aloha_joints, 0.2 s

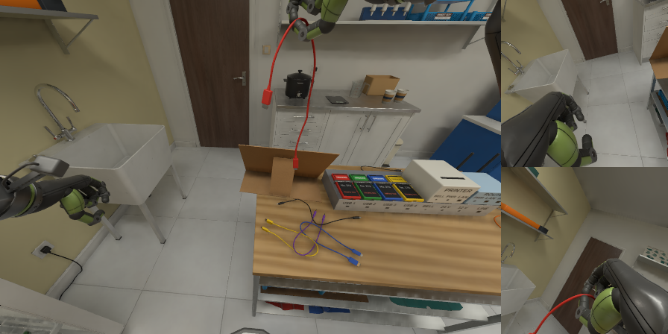R joints 105 36 -48 105 69 -66 46, 477 -31 633, 51 51 -70, 62 35 70, 0, tips 18 38 106, 19 51 107, 7 45 63, -10 43 56, -22 42 51. L joints 54 117 -43 141 84 -56 68, 330 372 296, 10 -23 -97, -91 -42 1, 14, tips 18 -27 106, 18 -68 107, 6 -44 75, -10 -40 66, -21 -39 59. Torso joints 468. Base. Head 4 39. Camera 108 13 628, 77 5 -63, 7 -100 1
[0.942, 2.038, -0.755, 2.452, 1.460, -0.981, 1.186, 0.14, 0.018, -0.027, 0.106, 0.018, -0.068, 0.107, 0.006, -0.044, 0.075, -0.010, -0.040, 0.066, -0.021, -0.039, 0.059, 1.832, 0.631, -0.844, 1.840, 1.197, -1.160, 0.796, 0.00, 0.018, 0.038, 0.106, 0.019, 0.051, 0.107, 0.007, 0.045, 0.063, -0.010, 0.043, 0.056, -0.022, 0.042, 0.051, 0.468, 0.000, 0.000, 0.000, 0.067, 0.680]

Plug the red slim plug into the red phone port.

[0.941, 2.036, -0.753, 2.453, 1.458, -0.983, 1.188, 0.14, 0.018, -0.027, 0.106, 0.018, -0.068, 0.107, 0.006, -0.044, 0.075, -0.010, -0.041, 0.066, -0.022, -0.039, 0.059, 1.831, 0.632, -0.843, 1.839, 1.198, -1.158, 0.794, 0.00, 0.019, 0.047, 0.101, 0.021, 0.043, 0.103, 0.007, 0.045, 0.063, -0.010, 0.044, 0.056, -0.021, 0.041, 0.051, 0.468, -0.003, -0.020, 0.007, 0.067, 0.680]
